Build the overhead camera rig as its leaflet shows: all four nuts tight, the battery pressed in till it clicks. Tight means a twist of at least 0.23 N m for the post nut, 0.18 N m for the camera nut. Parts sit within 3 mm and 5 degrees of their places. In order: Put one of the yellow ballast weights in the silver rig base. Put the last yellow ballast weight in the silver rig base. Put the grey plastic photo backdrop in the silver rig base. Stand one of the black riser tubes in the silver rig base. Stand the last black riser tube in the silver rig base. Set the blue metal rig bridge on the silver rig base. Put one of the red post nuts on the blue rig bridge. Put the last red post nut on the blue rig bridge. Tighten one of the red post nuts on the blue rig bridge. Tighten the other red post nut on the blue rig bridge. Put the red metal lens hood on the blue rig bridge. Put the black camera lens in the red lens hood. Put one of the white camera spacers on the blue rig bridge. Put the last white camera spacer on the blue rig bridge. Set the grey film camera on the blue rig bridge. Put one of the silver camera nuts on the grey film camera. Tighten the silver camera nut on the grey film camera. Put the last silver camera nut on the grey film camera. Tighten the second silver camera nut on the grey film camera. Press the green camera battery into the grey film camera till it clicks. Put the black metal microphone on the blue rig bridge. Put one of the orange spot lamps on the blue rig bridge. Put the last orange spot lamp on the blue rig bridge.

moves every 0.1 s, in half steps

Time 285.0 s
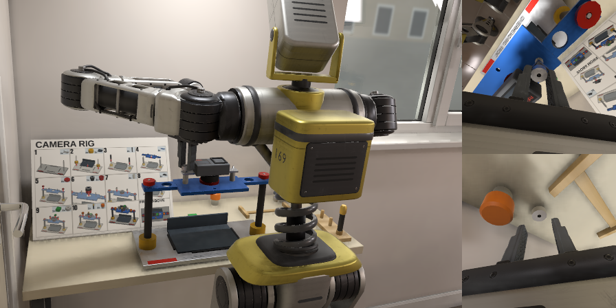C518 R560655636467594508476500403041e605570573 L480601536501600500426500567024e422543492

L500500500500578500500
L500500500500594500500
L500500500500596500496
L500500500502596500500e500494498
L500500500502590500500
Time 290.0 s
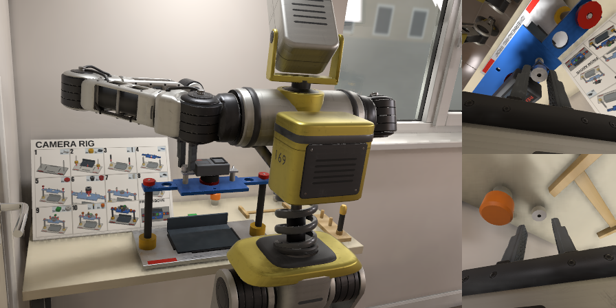C518 R560655636467594508476500403041e606570573 L480602536501600500423501563028e422543492

L500500500500538500500
L500500500500578500500e500494500
L500500500500594500500
L500500500502596500496
L500500500502596500500
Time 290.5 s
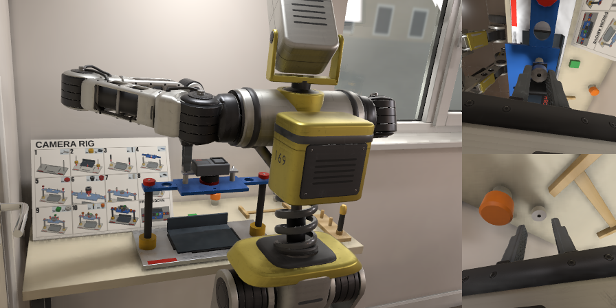C518 R560655636467594508476500403041e606571573 L480602536501600500487500599024e422543492

L500500500502590500500
L500500500500556500500
L500500500500512500515
L500500500500462500504e500492500
L500500500500422500500
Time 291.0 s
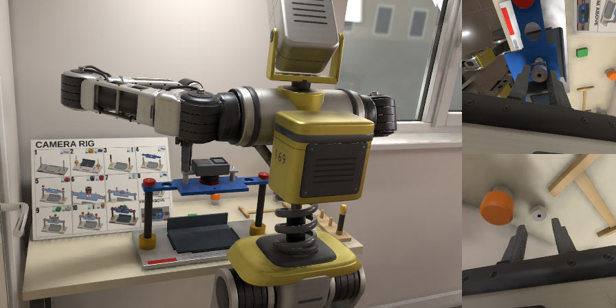C518 R560655636467594508476500403041e606570573 L480601536501600500499500600028e422543492

L500500502500406500500
L500502500498404500500
L500500500498404500500
L500500500500410500500e502494502
L500500500500444500500
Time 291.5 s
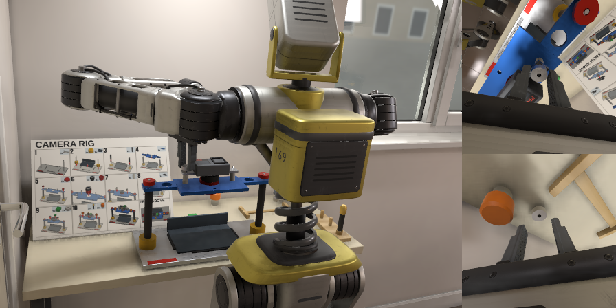C518 R560655636467594508476500403041e605570573 L480601536501600500424501565028e422543492

L500500500500488500493
L500500500500538500500
L500500500500578500500
L500500500502594500500
L500500500502596500495
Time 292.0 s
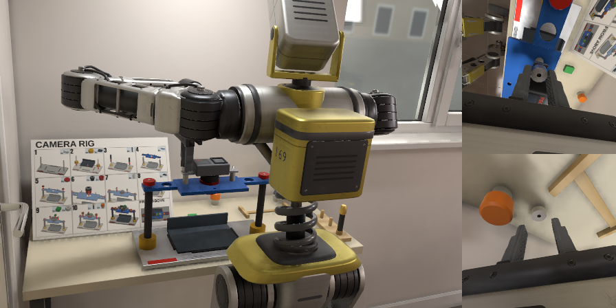C518 R560655635467594508476500403041e605570573 L480602536501600500460500592025e422543492

L500500500500596500500
L500500500500590500500e500496500
L500500500502556500500
L500500500500512500514
L500500500500462500503
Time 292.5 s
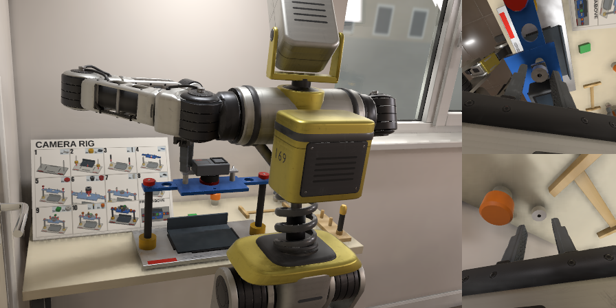C518 R559655636467594508476500403041e605570573 L480602536501600500514500599038e422543492

L500500502500424500500
L500500502500406500500
L500500500500404500500e500496500
L500500500500404500500
L500502500500410500500
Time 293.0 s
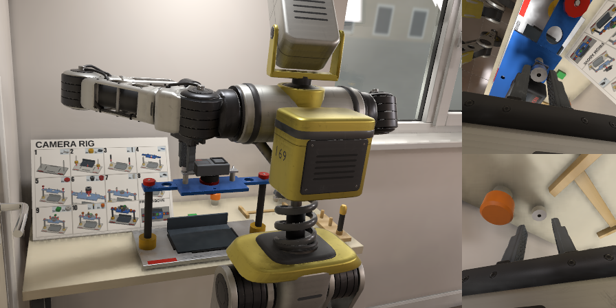C518 R560655636467594508476500403041e605570573 L480602536501600500440500580028e422543492

L500500500500444500500
L500500500500488500493
L500500500500538500500
L500500500500578500500e502496502
L500500500500594500500
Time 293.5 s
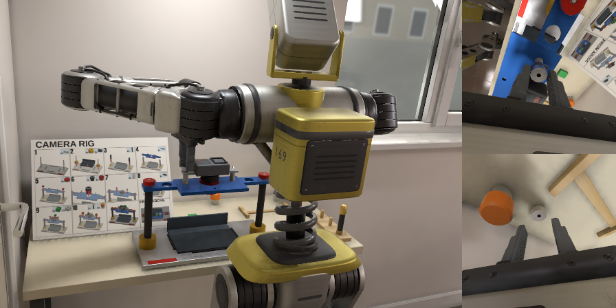C518 R559655636467594508476500403041e605570573 L480602536501600500452500588028e422543492

L500500500500596500500
L500500500500596500500
L500500500502588500500
L500500500502556500500
L500500500500520500494
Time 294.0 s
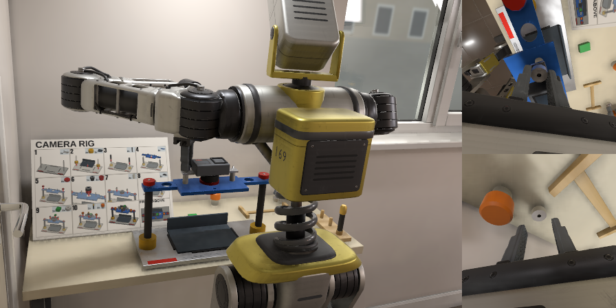C518 R560655636467594508476500403041e605570573 L480602536501600500520500598025e422544492

hold
hold
L500500500500458500515e500490498
L500500500500418500503
L500498500498406500500
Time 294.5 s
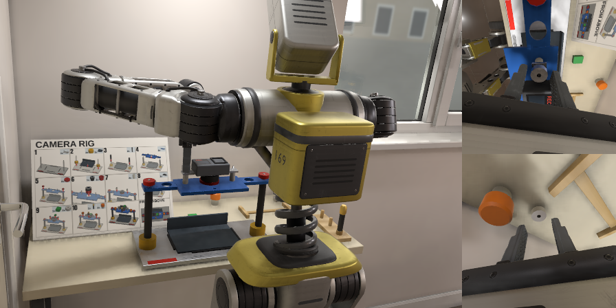C518 R559655635467594508476500403041e606571573 L480602536501600501490500600038e422543492

L500498500498404500500
L500502500500404500500
L500500500500410500500
L500500500500444500500
L500500500500488500493
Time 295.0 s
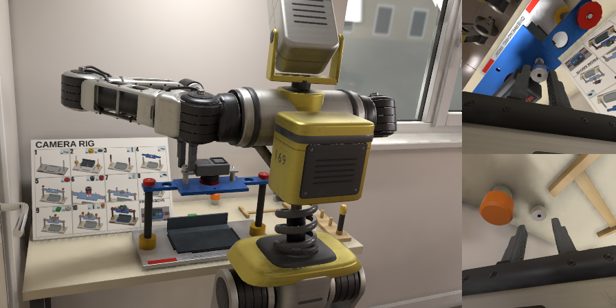C518 R560655636467594508476500403041e606570573 L480602536501600500422500563027e422544492

L500500500500538500500e500492500
L500500500500578500500
L500500500500594500500
L500500500500596500495
L500500500502596500500
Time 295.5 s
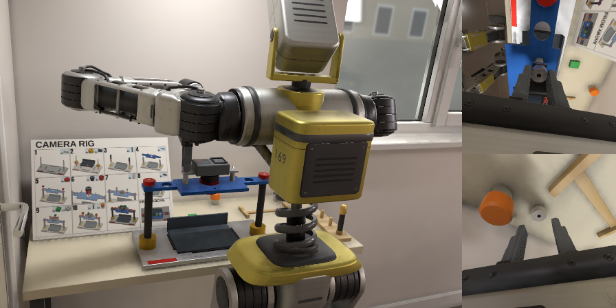C518 R560655635467594508476500403041e606570573 L480602536501600500477500597025e422543492

L500500500502590500500
L500500500500556500500
L500500500500512500515
L500500500500462500504e500494500
L500500502500422500500
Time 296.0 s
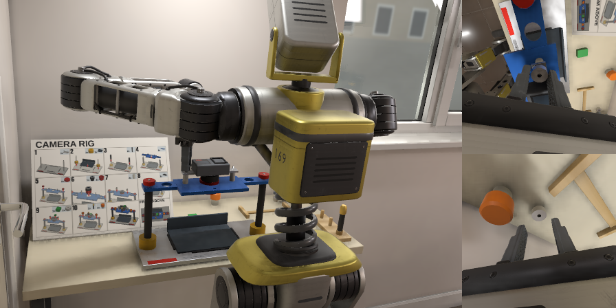C518 R560655636467594508476500403041e605570573 L480602536501600500499500600028e422544492

L500500502500406500500
L500500500500404500500
L500500500498404500500e500492500
L500500500498410500500
L500500500500444500500
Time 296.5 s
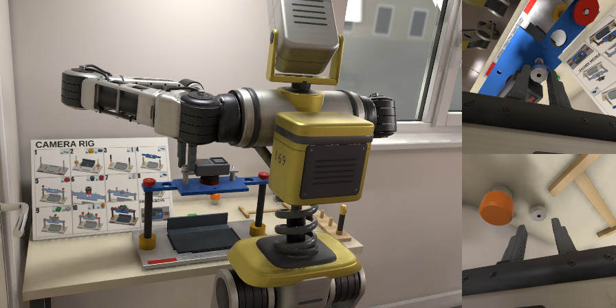C518 R560655636467594508476500403041e606571573 L480602536501600500424501565028e422543492

L500500500500488500493
L500500500500538500500
L500500500500578500500
L500500500502594500500
L500500500502596500495
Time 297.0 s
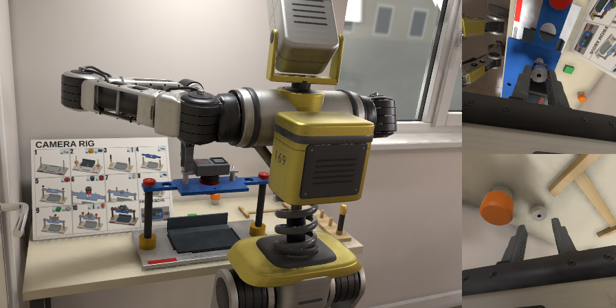C518 R560655636467594508476500403041e606571573 L480602536501600500469500595025e422544492

L500500500500596500500e500498502
L500500500500590500500
L500500500500556500500
L500500500500512500515
L500500500500462500503
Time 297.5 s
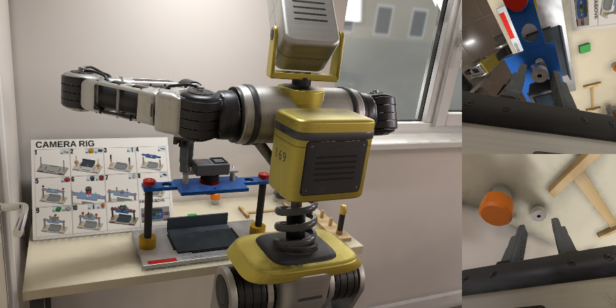C518 R559655635467594508476500403041e605570573 L480602536501600500514500599034e422544492

L500500502500424500500e502494502
L500500502500406500500
L500500500500404500500
L500500498500404500500
L500500500500410500500
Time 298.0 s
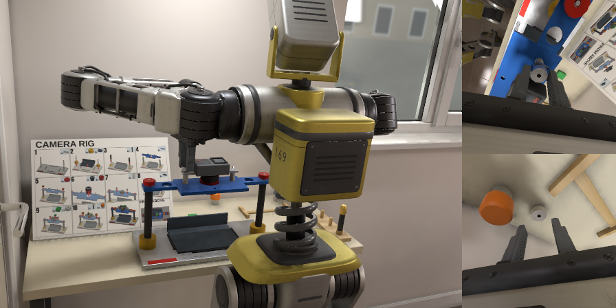C518 R560655636467594508476500403041e605570573 L480602536501600501433500574028e422544492

L500500500500444500500
L500500500500488500493
L500500500500538500500e502492502
L500500500500578500500
L500500500500594500500
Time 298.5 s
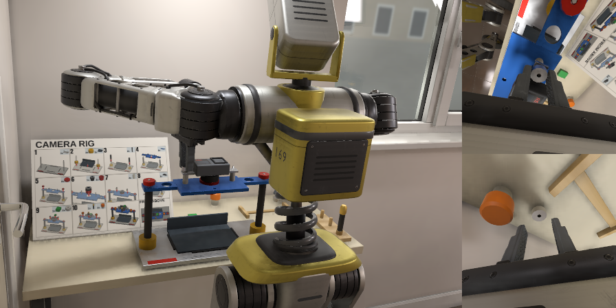C518 R560655636467594508476500403041e605570573 L480602536501600500452500588025e422543492

L500500500500596500494
L500500500500596500500
L500500500500590500500
L500500500500556500500
L500500500500512500514
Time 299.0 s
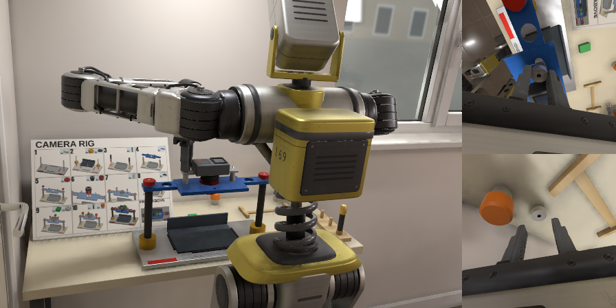C518 R560655636467594508476500403041e605570573 L480602536501600500520500598028e422544492

L500500500500462500503e500490498
L500500502500422500500
L500498502500406500500
L500498500500404500500
L500502498500404500500
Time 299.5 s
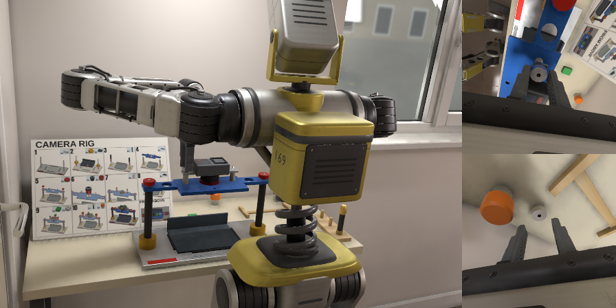C518 R560655636467594508476500403041e606570573 L480602536501600500447500585028e422543492

L500502500500412500500
L500500500500444500500
L500500500500486500493
L500500500500538500500
L500500500500578500500e500492500
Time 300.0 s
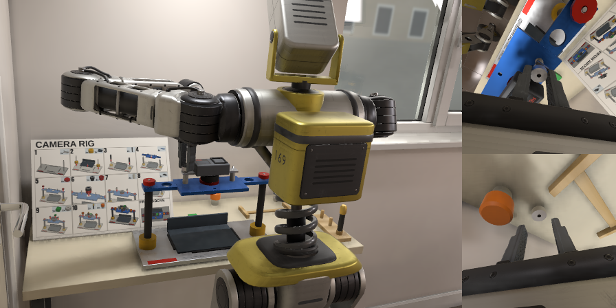C518 R560655636467594508476500403041e606571573 L480602536501600500431500572025e422544492

L500500500500594500500
L500500500500596500500
L500500500500596500496
L500500500502590500500
L500500500502556500500
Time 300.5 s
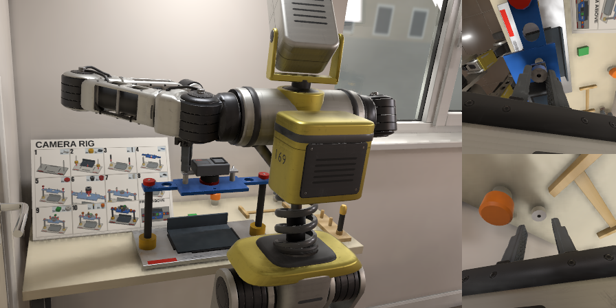C518 R560655635467594508476500403041e606570573 L480602536501600500517500599024e422544492

L500500500500512500514
L500500500500462500504
L500500500500424500500e500496500
L500500500500408500500
L500500500500404500500
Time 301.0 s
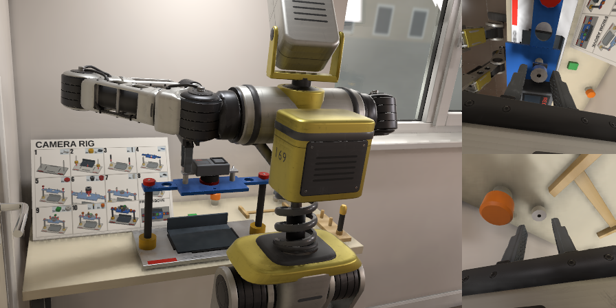C518 R560655635467594508476500403041e605570573 L480602536501600500464500593036e422543492

L500500500500404500500e500498500
L500500500498410500500
L500500500500444500500
L500500500500480500500
hold
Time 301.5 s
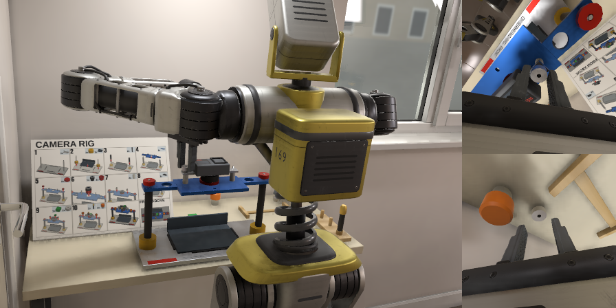C518 R560655636467594508476500403041e605570573 L480602536501600500422500562028e422543492

hold
L500500500500542500493
L500500500500582500500
L500500500500596500500e500496500
L500500500502596500500
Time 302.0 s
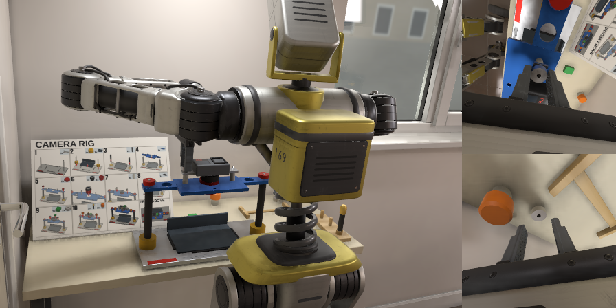C518 R559655636467594508476500403041e605570573 L480602536501600500469500595025e422543492

L500500500502596500495
L500500500500590500500
L500500500500556500500
L500500500500512500515
L500500500500462500503
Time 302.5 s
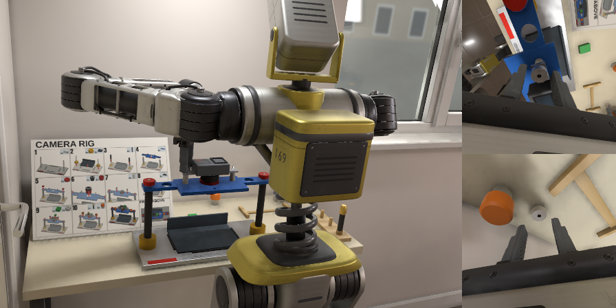C518 R560655636467594508476500403041e605570573 L480602536501600500514500599040e422544492

L502500502500424500500e500496502
L500500500500406500500
L500500500500404500500
L500500500500404500500e502496502
L500500500498410500500
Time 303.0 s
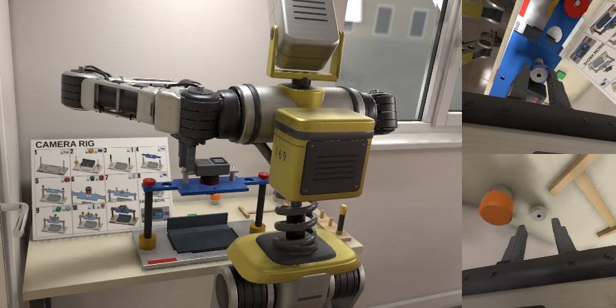C518 R559655635467594508476500403041e605570573 L480602536500600500433500574028e422543492

L500500500500444498500
L500500500500488500493
L500500500500538500500
L500500500500578500500
L500500500502594500500
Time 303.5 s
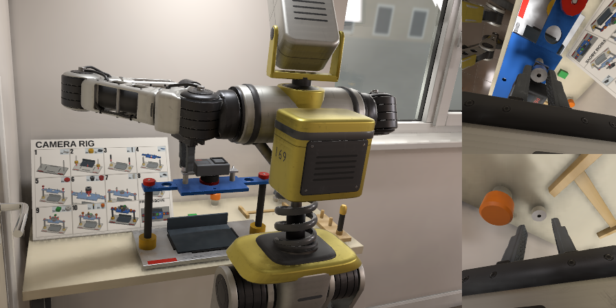C518 R560655636467594508476500403041e605570573 L480602536501600500452500588025e422544492

L500500500502596500495e500494498
L500500500500596500500
L500500500500590500500
L500500500500556500500
L500500500500512500515
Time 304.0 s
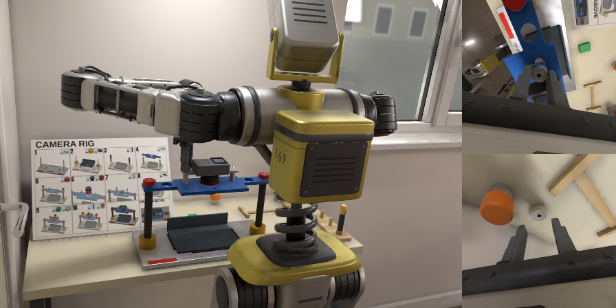C518 R560655636467594508476500403041e605570573 L480602536501600500520500598026e422544492

L500500500500462500503
L500500502500422500500
L500500502500406500500
L500500500500404500500e500496500
L500500500500404500500
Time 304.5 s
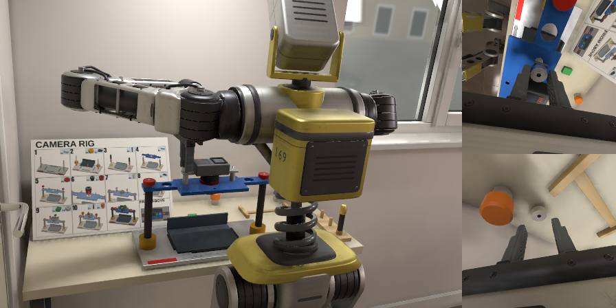C518 R560655636467594508476500403041e605570573 L480602536501600500455500589028e422544492

L500500500498412500500
L500500500498446500500
L500500500500488500493
L500500498500538500500
L500500500500576500500e502494502
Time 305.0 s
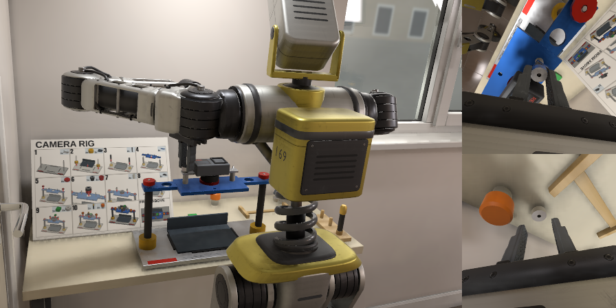C518 R560655636467594508476500403041e605570573 L480602536501600500437501578024e422544492

L500500500500592500500
L500500500502596500496
L500500500502598500500
L500500500502590500500
L500500500500556500500
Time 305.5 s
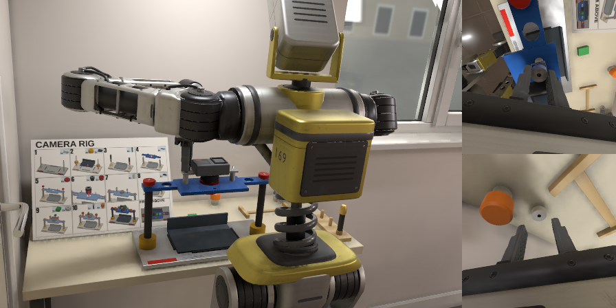C518 R560655636467594508476500403041e605570573 L480602536501600500517500599024e422544492

L500500500500512500514
L500500500500462500504e500494500
L500500500500422500500
L500502502500406500500
L500502500498404500500
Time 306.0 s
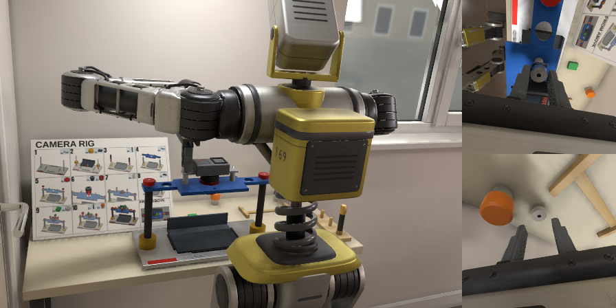C518 R560655636467594508476500403041e605570573 L480602536501600500464500593028e422544492

L500500500498404500500e498494498
L500500500500410500500
L500498500500446500500
L500498500500488500493
L500500500500538500500
